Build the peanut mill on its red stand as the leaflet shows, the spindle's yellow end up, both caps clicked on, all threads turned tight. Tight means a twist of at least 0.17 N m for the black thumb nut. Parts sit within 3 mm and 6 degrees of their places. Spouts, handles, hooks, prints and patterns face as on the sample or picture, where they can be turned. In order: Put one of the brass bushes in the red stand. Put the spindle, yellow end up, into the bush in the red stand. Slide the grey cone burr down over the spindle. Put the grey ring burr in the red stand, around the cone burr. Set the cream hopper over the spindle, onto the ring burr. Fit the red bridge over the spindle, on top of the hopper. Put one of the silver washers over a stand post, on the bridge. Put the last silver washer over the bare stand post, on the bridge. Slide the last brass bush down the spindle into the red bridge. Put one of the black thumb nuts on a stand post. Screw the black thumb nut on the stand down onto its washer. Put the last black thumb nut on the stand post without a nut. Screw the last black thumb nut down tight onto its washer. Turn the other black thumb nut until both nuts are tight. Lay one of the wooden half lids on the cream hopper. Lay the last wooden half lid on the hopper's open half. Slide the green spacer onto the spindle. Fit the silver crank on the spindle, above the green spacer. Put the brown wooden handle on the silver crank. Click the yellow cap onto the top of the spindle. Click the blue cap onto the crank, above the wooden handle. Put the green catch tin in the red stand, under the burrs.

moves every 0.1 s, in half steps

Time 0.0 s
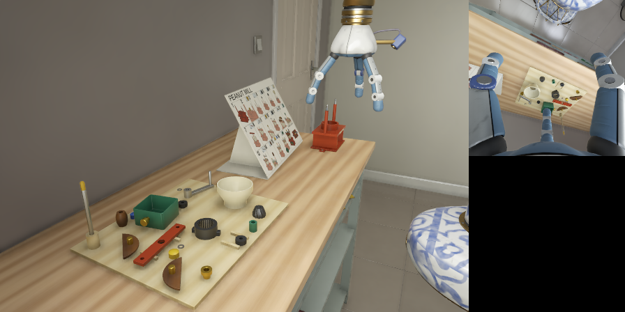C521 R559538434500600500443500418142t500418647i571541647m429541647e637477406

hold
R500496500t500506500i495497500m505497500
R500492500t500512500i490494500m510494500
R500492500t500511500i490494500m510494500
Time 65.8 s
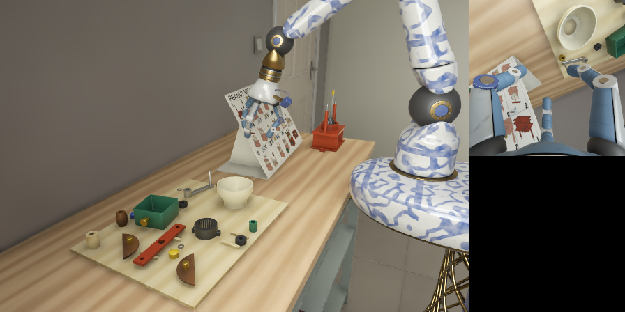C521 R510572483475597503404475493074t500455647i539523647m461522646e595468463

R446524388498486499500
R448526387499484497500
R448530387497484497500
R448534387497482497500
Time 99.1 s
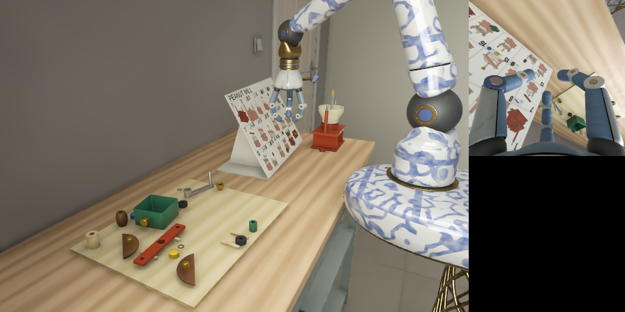C521 R538569513500600501477500403045t500468646i526515646m474515646e592469464

R433516417498470499500
R435516418500468500500
R435516418499468502500
R435516416499470502500
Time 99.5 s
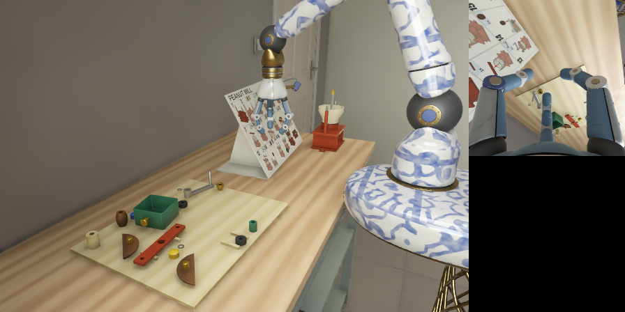C521 R523573494500600500501500400050t500467647i528517647m472516646e587470461

R435516418500470500500
R435516418498470499500
R433518417497470501500
R433518417499468502500
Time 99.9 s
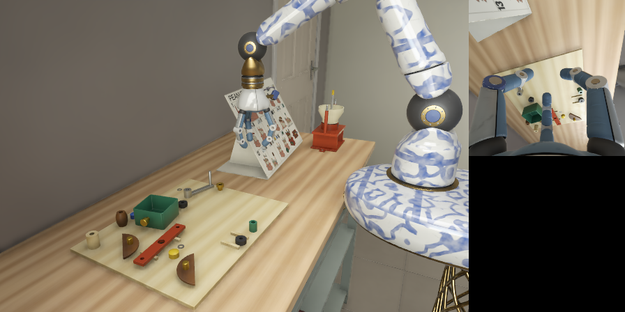C521 R508577476501600500524500403050t500467647i528517647m472516646e578474460

R435518418499468502500
R435518418499470502500e449526481
R433518415499470502500
R435520416499468502500
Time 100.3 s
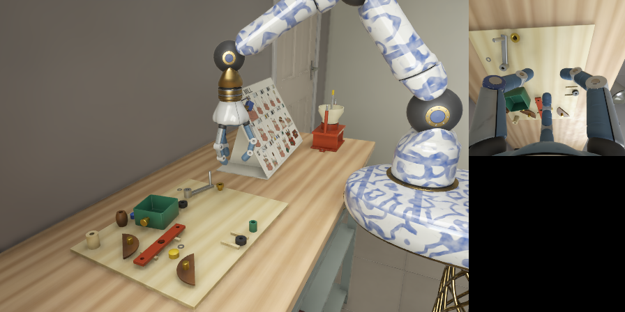C521 R495581460500600500544500410050t500467647i528517647m472516646e566480457

R435520418499468502500
R435522418500470500500
R433524415499470502500
R435524418499468502500
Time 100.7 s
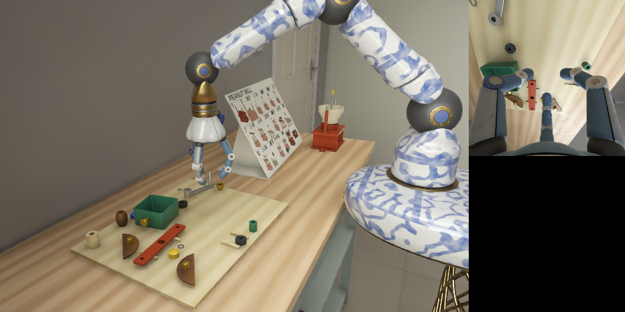C521 R479586439501600500566499425050t500467647i528517647m472516646e553490452

R435526418499468502500
R435530418499470502500
R438532421499470502500
R442534427499472502500
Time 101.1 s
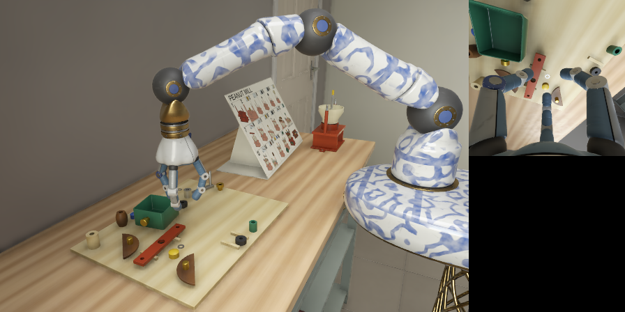C521 R465593421501600500582499443050t500467647i528517647m472516646e540507443

R450536439499476502500
R466538460499480502500
R481540478499486502500
R492532493
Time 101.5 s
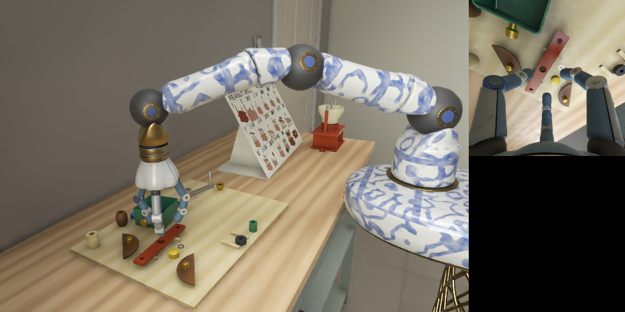C521 R457601411501600500590499456050t500467647i528517647m472516646e533523435

R498522499
R499510502
R499504502
hold
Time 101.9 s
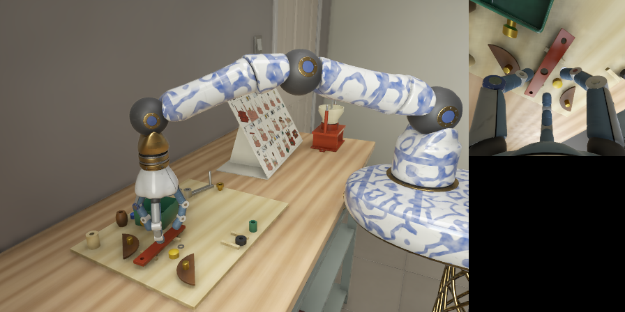C521 R457604411501600499590499457050t500467647i528517647m472516646e533524435

hold
hold
R502510501
R502524501501500503500
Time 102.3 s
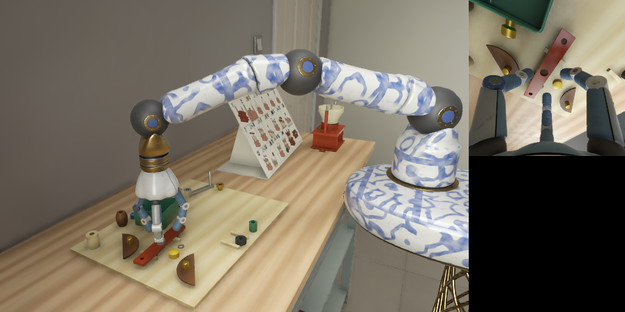C521 R457606411500600500590500456050t500467647i528517647m472516646e533524435

R502534501
R500536500
R500528500
R500518500
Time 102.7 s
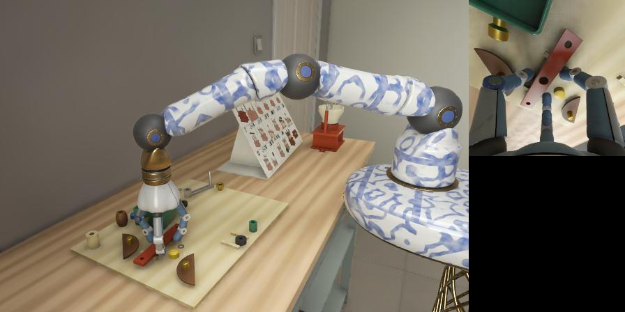C521 R457613411499600500590501456048t500467647i526516646m472516646e532526435

hold
hold
Ri505501501
Rt500505500i499498501m504497500
Rt500510500m509495500
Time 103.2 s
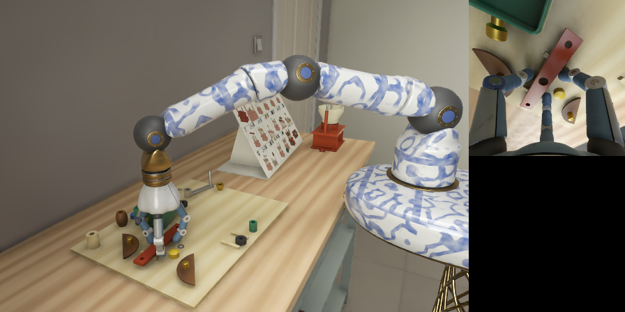C521 R457613411499600500590501456046t500468647i525515645m472516646e532527435

Rt500505500i498498501m504498500
Rt500505500i498498501m504498500
Rt500499500i497498501m499500500
Rt500504499i498498499m504497499
Rt500507497i495496497m508495497
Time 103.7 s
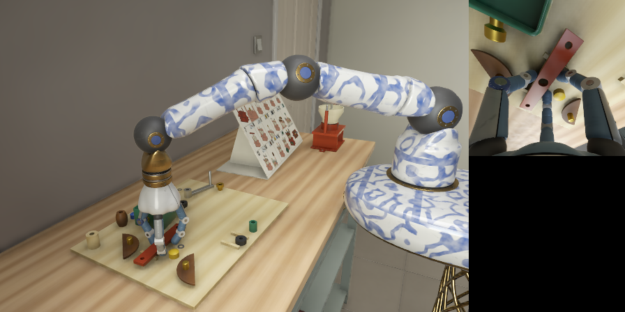C521 R457614411499600500590501456036t500473647i521513647m477514647e532527435

Rt500506498i497497498m506496498
R500496500m503496498
R500486500i499497499m501496499
R500470500
